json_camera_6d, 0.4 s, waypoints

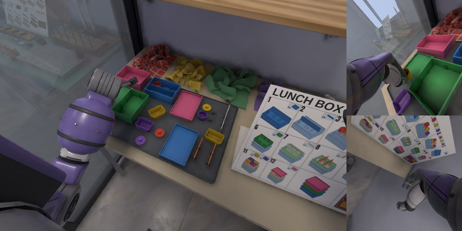R 327 174 226, -9 100 -4, 68 9 73, 46, tips 15 16 124, 21 78 125, 4 78 125, -12 79 122. L -243 -56 638, -6 51 86, 63 68 -37, 0, tips 15 -42 124, 16 -54 125, 6 -44 64, -10 -42 56. Base. Head 24 54. Camera 567, 0 -59 -81
{"right": {"position": [0.327, 0.174, 0.226], "rotation": [-0.727, -0.038, 0.686, 0.681, 0.088, 0.727], "gripper": 0.046, "thumb": [0.015, 0.016, 0.124], "index": [0.021, 0.078, 0.125], "middle": [0.004, 0.078, 0.125], "ring": [-0.012, 0.079, 0.122]}, "left": {"position": [-0.243, -0.056, 0.638], "rotation": [0.771, -0.520, 0.367, 0.634, 0.682, -0.366], "gripper": 0.000, "thumb": [0.015, -0.042, 0.124], "index": [0.016, -0.054, 0.125], "middle": [0.006, -0.044, 0.064], "ring": [-0.010, -0.042, 0.056]}, "base": [0.000, 0.000, 0.000], "head": [0.419, 0.943]}

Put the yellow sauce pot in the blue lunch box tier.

{"right": {"position": [0.327, 0.174, 0.226], "rotation": [-0.727, -0.039, 0.685, 0.681, 0.089, 0.727], "gripper": 0.046, "thumb": [0.015, 0.017, 0.124], "index": [0.021, 0.078, 0.125], "middle": [0.004, 0.078, 0.125], "ring": [-0.012, 0.079, 0.122]}, "left": {"position": [-0.154, -0.102, 0.658], "rotation": [0.691, -0.593, 0.413, 0.719, 0.620, -0.314], "gripper": 0.000, "thumb": [0.016, -0.054, 0.119], "index": [0.018, -0.042, 0.120], "middle": [0.006, -0.045, 0.062], "ring": [-0.010, -0.044, 0.056]}, "base": [0.000, 0.000, 0.000], "head": [0.419, 0.942]}
